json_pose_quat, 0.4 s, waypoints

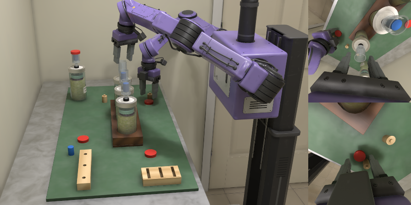R 371 -281 59, 0 0 -100, 69 -72 0, 58. L 490 -186 260, 10 -19 -98, 87 49 0, 52. Base. Camera 584 1337 735, -13 -91 -40, -99 14 1
{"right": {"position": [0.371, -0.281, 0.059], "rotation": [0.002, -0.927, -0.374, -0.001], "gripper": 0.058}, "left": {"position": [0.490, -0.186, 0.260], "rotation": [0.091, 0.504, 0.857, -0.055], "gripper": 0.052}, "base": [0.000, 0.000, 0.000]}

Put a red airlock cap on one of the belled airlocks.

{"right": {"position": [0.371, -0.281, 0.060]}, "left": {"position": [0.443, -0.145, 0.269], "rotation": [0.079, 0.505, 0.858, -0.047]}}
